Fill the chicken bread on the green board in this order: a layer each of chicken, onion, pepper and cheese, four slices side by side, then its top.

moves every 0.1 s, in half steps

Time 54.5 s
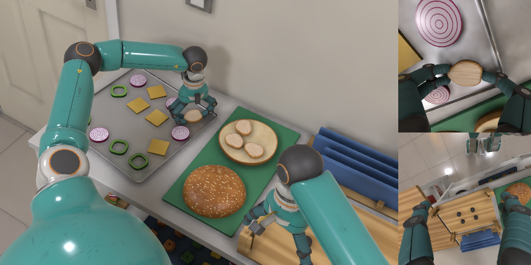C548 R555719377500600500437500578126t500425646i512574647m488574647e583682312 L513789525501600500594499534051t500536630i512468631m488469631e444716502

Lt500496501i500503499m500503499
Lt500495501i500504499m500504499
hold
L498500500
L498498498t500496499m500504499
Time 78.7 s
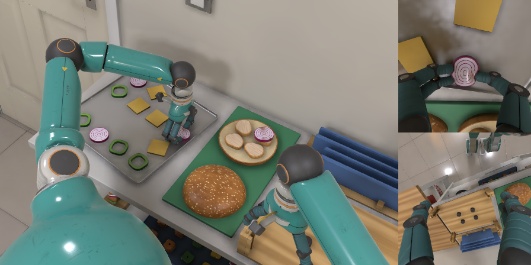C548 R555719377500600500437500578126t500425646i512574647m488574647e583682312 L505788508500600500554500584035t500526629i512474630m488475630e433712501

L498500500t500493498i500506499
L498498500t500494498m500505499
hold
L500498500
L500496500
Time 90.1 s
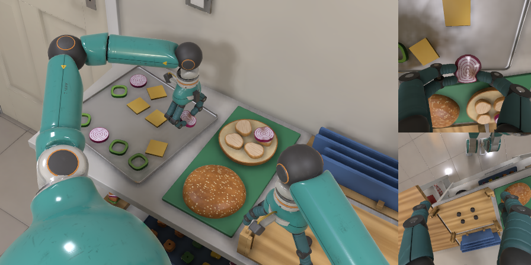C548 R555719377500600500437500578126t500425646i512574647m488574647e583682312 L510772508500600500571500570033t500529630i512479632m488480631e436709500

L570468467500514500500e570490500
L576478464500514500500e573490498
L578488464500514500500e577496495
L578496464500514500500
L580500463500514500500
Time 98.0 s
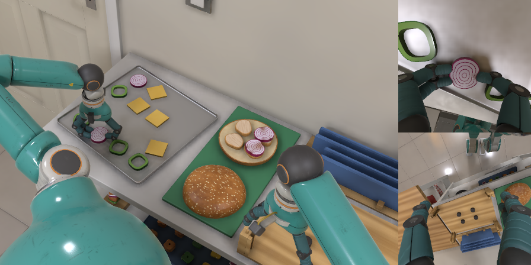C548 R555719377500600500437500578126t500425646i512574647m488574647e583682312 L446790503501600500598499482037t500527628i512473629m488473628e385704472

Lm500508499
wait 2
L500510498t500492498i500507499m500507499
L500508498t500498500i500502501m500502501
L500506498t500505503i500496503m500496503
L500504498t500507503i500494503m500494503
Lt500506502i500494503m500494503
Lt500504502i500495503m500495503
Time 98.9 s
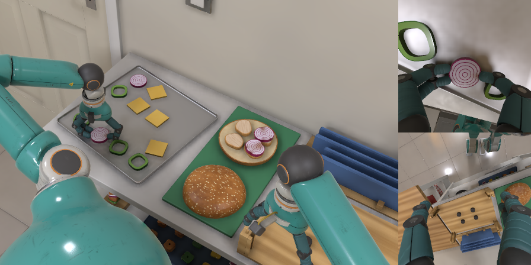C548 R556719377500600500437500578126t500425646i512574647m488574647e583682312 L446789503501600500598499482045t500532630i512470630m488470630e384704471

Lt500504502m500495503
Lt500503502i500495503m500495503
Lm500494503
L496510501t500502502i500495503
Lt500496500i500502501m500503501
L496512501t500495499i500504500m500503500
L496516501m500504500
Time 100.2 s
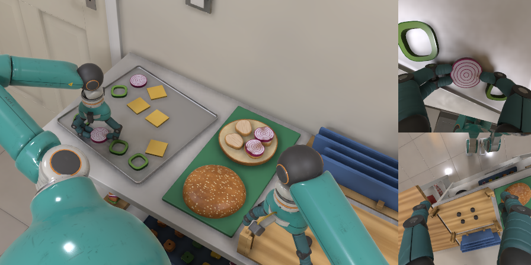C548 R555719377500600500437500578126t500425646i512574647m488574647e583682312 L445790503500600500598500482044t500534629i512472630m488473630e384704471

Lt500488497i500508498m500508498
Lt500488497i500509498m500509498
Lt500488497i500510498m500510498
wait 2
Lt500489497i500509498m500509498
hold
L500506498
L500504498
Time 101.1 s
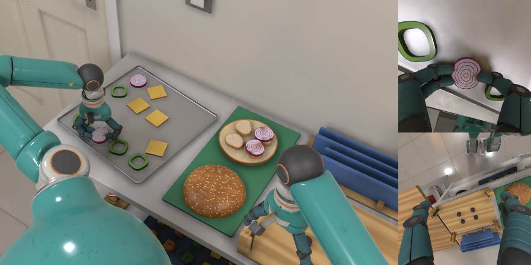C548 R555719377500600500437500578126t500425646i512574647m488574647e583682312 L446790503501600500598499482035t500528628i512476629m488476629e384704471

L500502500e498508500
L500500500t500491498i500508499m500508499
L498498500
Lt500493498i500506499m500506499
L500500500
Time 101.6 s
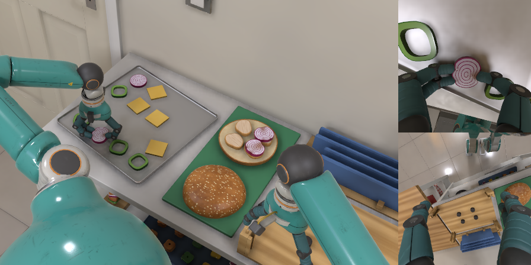C548 R555719377500600500437500578126t500425646i512574647m488574647e583682312 L446789503501600500598499482035t500528629i512476630m488477630e384705471

L500500500t500494499
L500498500m500505499
Li500505499
L500498500t500494498
hold
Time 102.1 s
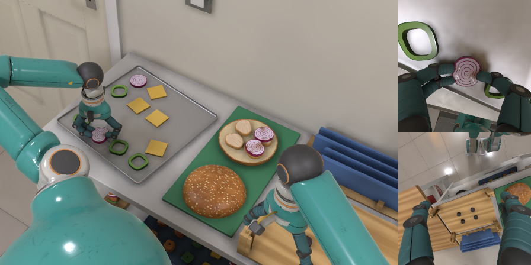C548 R555719377500600500437500578126t500425646i512574647m488574647e583682312 L446788503501600500598499482036t500529630i512476630m488476631e384705471

Lm500505499
Lt500495499m500504499
Li500504499
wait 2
L500500500
L500498500
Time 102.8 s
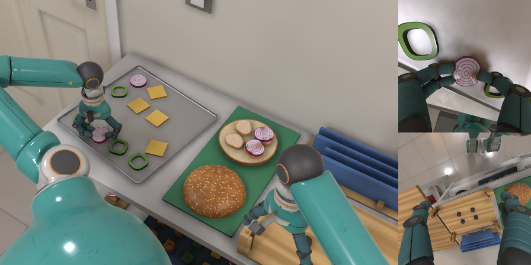C548 R555719377500600500437500578126t500425646i512574647m488574647e583682312 L446788503501600500598499482036t500529630i512476631m488476631e384705471

hold
L500498498
L500496498
L500496500
L500496500
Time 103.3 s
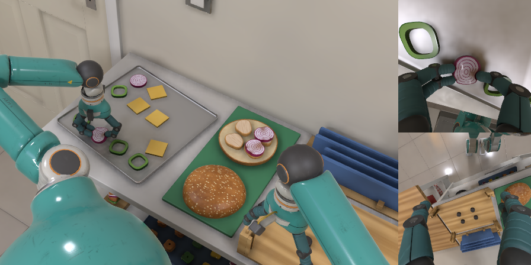C548 R555719377500600500437500578126t500425646i512574647m488574647e583682312 L446787503501600500598499482034t500528630i512476631m488477631e383705471

L500494500
L500492500
L500490500t500497499
L500486500
L500482500
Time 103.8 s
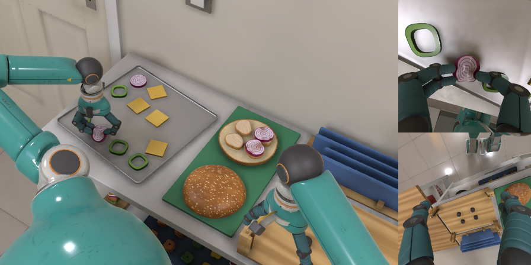C548 R555719377500600500437500578126t500425646i512574647m488574647e583682312 L446784503501600500598499482032t500527630i512477630m488478630e383705470

L500482500t500498499i500502500m500502500
L500484500m500501500
L498490500
hold
hold
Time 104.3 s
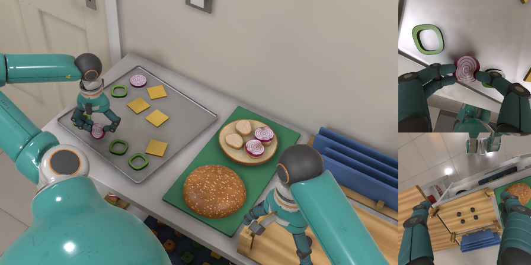C548 R555719377500600500437500578126t500425646i512574647m488574647e583682312 L446781503501600500598499482033t500527630i512477631m488478631e382705469

hold
L506486501500498500500
L514472499
L532464497500498500500
L552460494500498500500
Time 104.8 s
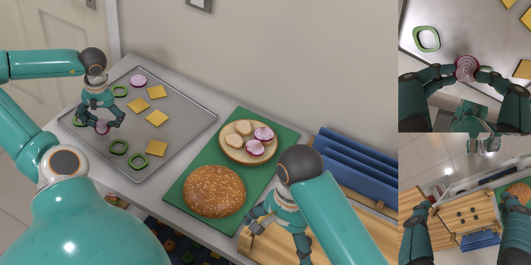C548 R555719377500600500437500578126t500425646i512574647m488574647e583682312 L451775503501600500599499484033t500527630i512477631m488478631e384704471

L574464493500496500500
L588470492500496500500
L594480491500496500500t500499500
L596486490
L598494490500496500500
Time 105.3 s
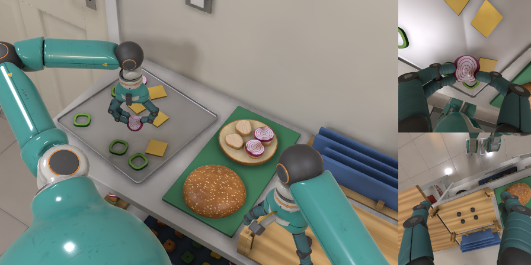C548 R555719377500600500437500578126t500425646i512574647m488574647e583682312 L475769501500600500599500487033t500528630i512477631m488478631e400705486

L598498490t500498499
L598500490500498500500
L598500490500496498500e594504536
L598500488e595500528
L598498488502498500500e593502522
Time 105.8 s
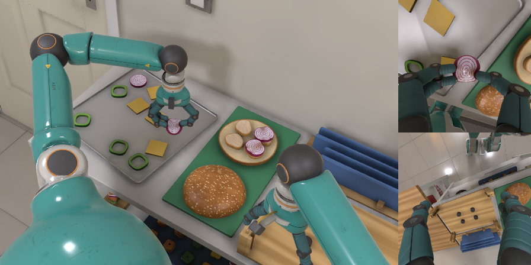C548 R555719377500600500437500578126t500425646i512574647m488574647e583682312 L502769498500600500600500490033t500528630i512477631m488478631e426707498

L596500490502496500500e596504515
L596500490
L598500490500496498500
L598500490
L592504489500498500500
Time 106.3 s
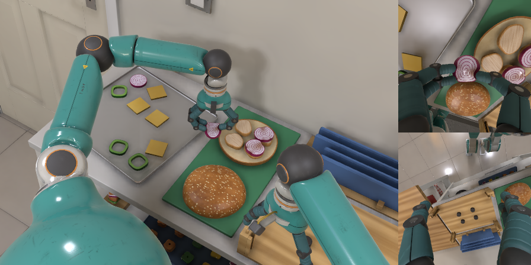C548 R555719377500600500437500578126t500425646i512574647m488574647e583682312 L527769496500600500600500493033t500528630i512477631m488478631e453709500

L582506491500496500500
L566512493
L548518495502498498500
L526522498
L510522500
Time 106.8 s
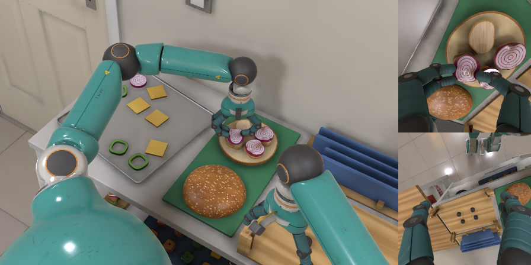C548 R555719377500600500437500578126t500425646i512574647m488574647e583682312 L543773495500600500600500495033t500528630i512477631m488478631e469712497

L504516499
L502510500
L500504500
hold
hold
L500502500
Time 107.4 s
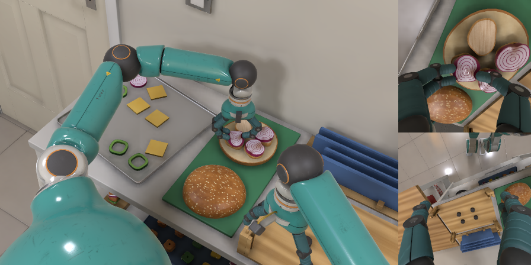C548 R555719377500600500437500578126t500425646i512574647m488574647e583682312 L543775495501600500600499495033t500528630i512477631m488478631e469713497

L500506500t500500499i500499500m500498500
L500508500t500504501i500493501m500493501
L500508500t500506501i500490501m500490501
L500502500t500505501i500491501m500491501
L500494500
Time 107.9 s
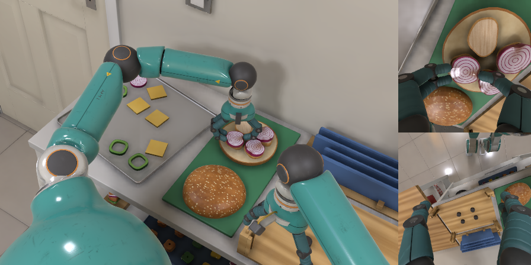C548 R555719377500600500437500578126t500425646i512574647m488574647e583682312 L543777495501600500600499495045t500532631i512470632m488471632e469714497

L500486500i500498500
L500482500m500499500
L500474500
L497470503500498500500
L483474516500490500500
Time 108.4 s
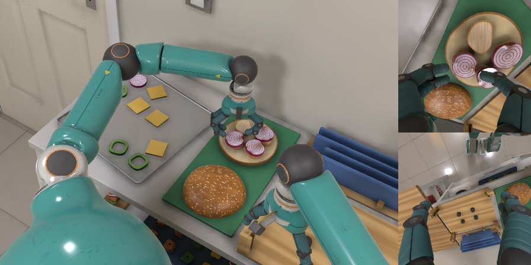C548 R555719377500600500437500578126t500425646i512574647m488574647e583682312 L543771495501600500600499496051t500534631i512467632m488467632e469711497

L466482532500482502500e468482505
L453490546500474500500
L445496554500466500500
L441500557500464500500
L441502557500464500500
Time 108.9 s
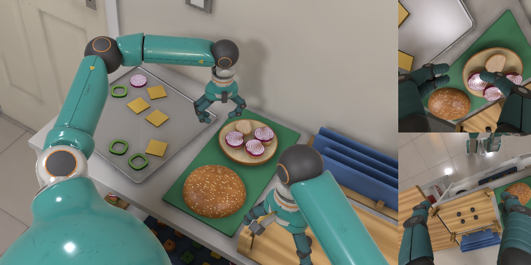C548 R555719377500600500437500578126t500425646i512574647m488574647e583682312 L532768506501600500598499519051t500534631i512467632m488467632e456709500

L441500557500464500500
L441500557500464500500
L441500557500464502500
L441500557500462502500
L441500557500462500500
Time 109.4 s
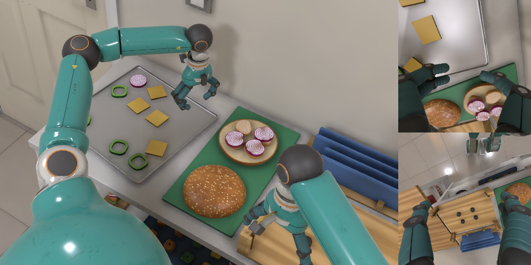C548 R555719377500600500437500578126t500425646i512574647m488574647e583682312 L514768523500600501584500554051t500534631i512467632m488467632e443709501

L441500557500464500500
L441500557500464500500e467494497
L441500557500464500500
L443500556500464500500
L441502557500464500500
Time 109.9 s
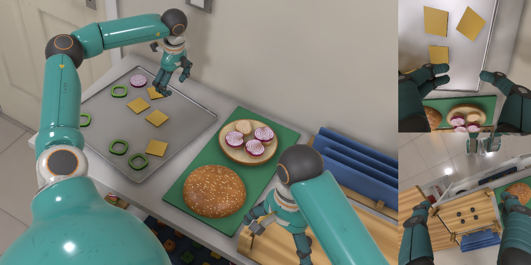C548 R555719377500600500437500578126t500425646i512574647m488574647e583682312 L499768536501600500563499578051t500534631i512467632m488467632e433709500

L441500557500464500500
L441502557500464502500
L443508556500464502500
L443514554500464500500
L445520554500464500500
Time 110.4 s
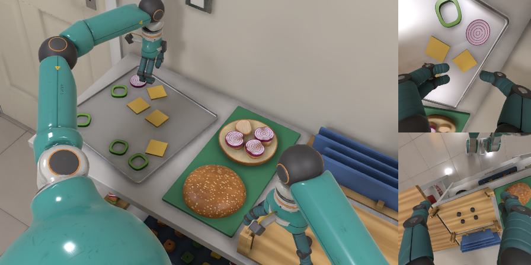C548 R555719377500600500437500578126t500425646i512574647m488574647e583682312 L481770553500600500529500596051t500534631i512467632m488467632e429711500

L448528551502464500500
L458534540502464500500
L470536529500466500500
L483530516500470502500
L494520508500476502500
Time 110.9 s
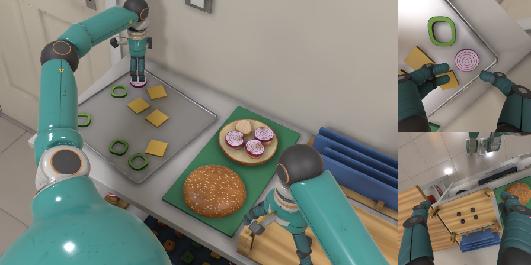C548 R555719377500600500437500578126t500425646i512574647m488574647e583682312 L470778563500600500497500600051t500534631i512467632m488467632e430714501

L498510502500488500500
L500504500
hold
hold
L498512502t500502503i500496505m500496505
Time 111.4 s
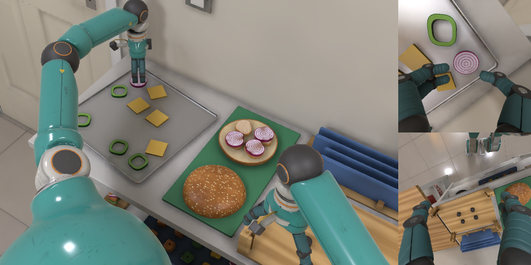C548 R555719377500600500437500578126t500425646i512574647m488574647e583682312 L470779563500600500492500600051t500534631i512467632m488467632e430715501

L497524505t500503505e504502499
L497532505t500503504
L499532504m500500501
L500528502
L500518500
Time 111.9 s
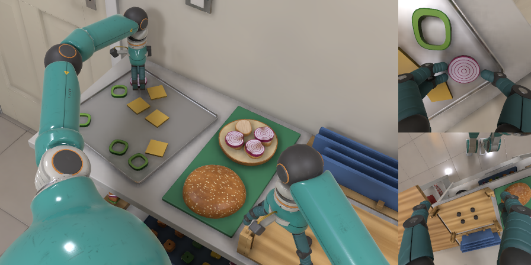C548 R555719377500600500437500578126t500425646i512574647m488574647e583682312 L469787564500600500492500600058t500538636i512463637m488463637e432717501

L500508500
hold
hold
L500516500t500498498i500505494m500504494
L500526500t500488494i500512494m500512494
L500528498500500502500t500494498i500502500m500501500
